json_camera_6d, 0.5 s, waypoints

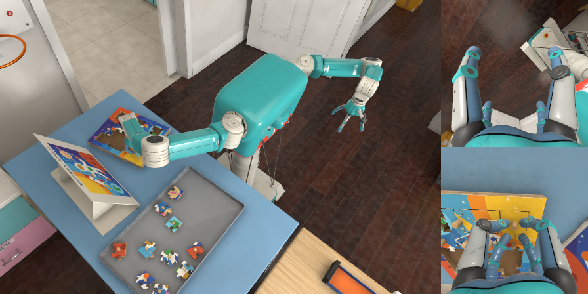R -393 19 1461, -6 57 82, -93 27 -26, 25, tips 0 -19 123, 20 0 123, 0 19 123, -19 0 123. L 580 -120 1423, -5 57 82, -65 60 -46, 126, tips 0 73 123, 73 0 123, 0 -73 123, -73 0 123. Base. Camera 1277, 5 -57 -82
{"right": {"position": [-0.393, 0.019, 1.461], "rotation": [0.367, 0.777, -0.512, -0.928, 0.271, -0.255], "gripper": 0.025, "thumb": [0.000, -0.019, 0.123], "index": [0.020, 0.000, 0.123], "middle": [0.000, 0.019, 0.123], "ring": [-0.019, 0.000, 0.123]}, "left": {"position": [0.580, -0.120, 1.423], "rotation": [0.760, 0.553, -0.342, -0.648, 0.604, -0.463], "gripper": 0.126, "thumb": [0.000, 0.073, 0.123], "index": [0.073, 0.000, 0.123], "middle": [0.000, -0.073, 0.123], "ring": [-0.073, 0.000, 0.123]}, "base": [0.000, 0.000, 0.000]}

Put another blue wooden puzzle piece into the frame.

{"right": {"position": [-0.360, 0.034, 1.426], "rotation": [0.367, 0.777, -0.512, -0.928, 0.271, -0.255], "gripper": 0.025, "thumb": [0.000, -0.020, 0.122], "index": [0.021, 0.000, 0.123], "middle": [0.000, 0.019, 0.123], "ring": [-0.020, 0.000, 0.123]}, "left": {"position": [0.580, -0.120, 1.423], "rotation": [0.760, 0.553, -0.342, -0.648, 0.604, -0.463], "gripper": 0.126, "thumb": [0.000, 0.073, 0.123], "index": [0.073, 0.000, 0.123], "middle": [0.000, -0.073, 0.123], "ring": [-0.073, 0.000, 0.123]}, "base": [0.000, 0.000, 0.000]}
